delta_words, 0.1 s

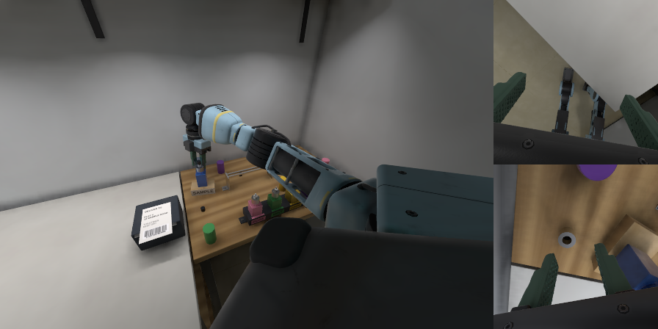R -200 389 565, -7 99 -9, 80 0 -61, 44. L -330 187 -36, 0 100 0, 54 0 84, 110. Head -57 34. Camera 459, 0 57 82, 100 0 0

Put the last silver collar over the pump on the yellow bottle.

R left 5 down 16 away 3 tipaway 1 L right 0 tipaway 0 E500500
